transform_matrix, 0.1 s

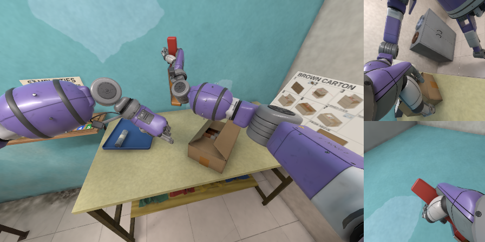R 725 -44 479, 71 65 29, 48 -74 47, 0, tips 16 55 113, 20 37 77, 5 33 74, -9 28 71. L 456 -1 230, 33 -26 -91, 60 80 -1, 43, tips 16 -7 125, 15 -87 125, 6 -43 74, -10 -40 66. Base. Camera 131 -15 546, 78 -15 -60, -18 -98 0
right matrix: -0.514 0.483 0.709 0.725 0.195 -0.739 0.645 -0.044 0.835 0.470 0.286 0.479; gripper: 0.000; thumb: 0.016 0.055 0.113; index: 0.020 0.037 0.077; middle: 0.005 0.033 0.074; ring: -0.009 0.028 0.071
left matrix: -0.727 0.601 0.332 0.456 0.542 0.799 -0.260 -0.001 -0.422 -0.009 -0.907 0.230; gripper: 0.043; thumb: 0.016 -0.007 0.125; index: 0.015 -0.087 0.125; middle: 0.006 -0.043 0.074; ring: -0.010 -0.040 0.066
base: 0.000 0.000 0.000

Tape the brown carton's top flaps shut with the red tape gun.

right matrix: -0.514 0.483 0.709 0.726 0.201 -0.736 0.647 -0.046 0.834 0.475 0.281 0.479; thumb: 0.020 0.077 0.099; index: 0.019 0.031 0.078; middle: 0.006 0.033 0.069; ring: -0.009 0.029 0.067
left matrix: -0.727 0.602 0.331 0.457 0.543 0.799 -0.260 -0.002 -0.421 -0.009 -0.907 0.229; thumb: 0.015 -0.007 0.125
base: 0.010 -0.001 -0.061
